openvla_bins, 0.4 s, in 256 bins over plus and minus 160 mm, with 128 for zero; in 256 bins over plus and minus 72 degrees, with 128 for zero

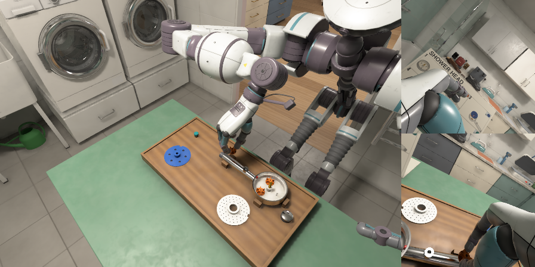R 103 43 776, 3 70 72, -90 34 -29, 6, tips 22 40 152, 24 76 154, 9 56 78. L 270 215 367, -94 -3 35, 29 -64 71, 119, tips 21 13 152, 30 -130 154, 6 -130 154. Camera 701, -5 -70 -71

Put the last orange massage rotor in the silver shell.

175 165 89 127 120 120 0 128 128 128 128 128 128 128 128 128 128 128 128 128 128 128 255 128 128 128 128 128 128 128 128 128
